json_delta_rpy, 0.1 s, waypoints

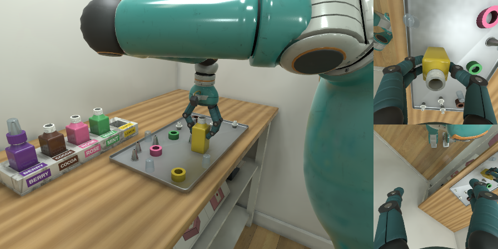R 293 -84 1162, 0 0 -100, 0 100 0, 126, tips 0 -75 146, 12 74 147, -12 74 147. L 363 272 872, 1 0 -100, 72 70 1, 40, tips 0 29 145, 12 -29 146, -12 -29 146. Base. Camera -246 528 1170, 87 -30 -39, -31 -95 3

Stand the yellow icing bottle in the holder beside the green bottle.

{"right": {"position": {"x": -1.2, "y": -0.7, "z": -0.1}, "rotation": {"roll": 0.0, "pitch": -0.2, "yaw": 0.0}}, "left": {"position": {"x": 0.1, "y": 0.1, "z": 20.1}, "grip": 0.21, "thumb": {"thumb_x": 0.0, "thumb_y": -16.8, "thumb_z": -4.9}, "index": {"index_x": 0.0, "index_y": 13.0, "index_z": -3.0}, "middle": {"middle_x": 0.0, "middle_y": 13.7, "middle_z": -3.0}}, "base": {"forward": 0.4, "left": 0.1, "turn_left": 0.0}}
